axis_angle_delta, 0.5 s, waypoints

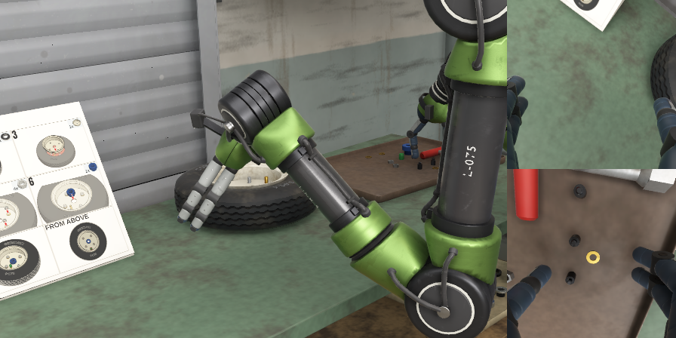R 586 -444 35, 3 -3 -100, -99 -14 -2, 83, tips 0 -51 146, 12 49 147, -12 49 147. L 500 296 152, 58 10 -81, 43 -88 20, 126, tips 0 75 146, 12 -74 146, -12 -74 146. Base. Camera -339 933 505, 72 -63 -29, -66 -75 -4

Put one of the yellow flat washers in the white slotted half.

right position: -0.2 0.0 -0.1; rotation: 0.72 0.51 -0.46 2.5; gripper: 4.0; thumb: 0.0 2.3 -1.6; index: 0.0 -2.4 -1.6; middle: 0.0 -2.4 -1.6
left position: -0.1 0.0 0.0; thumb: 0.0 -0.1 0.0; index: 0.0 0.0 0.0; middle: 0.0 0.0 0.0
